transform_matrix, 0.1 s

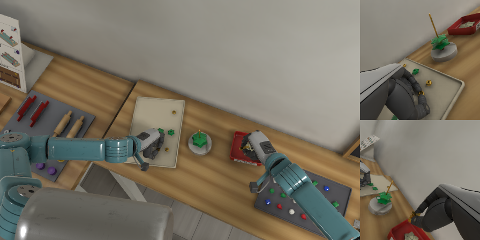R 490 -93 1021, 11 41 -91, 75 56 34, 0, tips 15 38 124, 16 55 125, 6 45 62. L 405 179 900, 1 -20 -98, -100 2 -2, 2, tips 18 -34 106, 19 -58 107, 6 -44 72. Base. Camera 68 -161 2038, 37 25 -89, 45 -89 -7
right matrix: -0.651 0.751 0.110 0.490 0.718 0.564 0.407 -0.093 0.244 0.345 -0.907 1.021; gripper: 0.000; thumb: 0.015 0.038 0.124; index: 0.016 0.055 0.125; middle: 0.006 0.045 0.062
left matrix: -0.024 -1.000 0.013 0.405 -0.979 0.021 -0.205 0.179 0.204 -0.018 -0.979 0.900; gripper: 0.002; thumb: 0.018 -0.034 0.106; index: 0.019 -0.058 0.107; middle: 0.006 -0.044 0.072
base: 0.000 0.000 0.000

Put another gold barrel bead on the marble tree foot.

right gripper: 0.001; thumb: 0.017 0.047 0.121; index: 0.018 0.046 0.122
left matrix: -0.024 -1.000 0.013 0.405 -0.979 0.021 -0.205 0.179 0.204 -0.018 -0.979 0.906; gripper: 0.000; thumb: 0.019 -0.038 0.104; index: 0.020 -0.053 0.105; middle: 0.006 -0.044 0.069
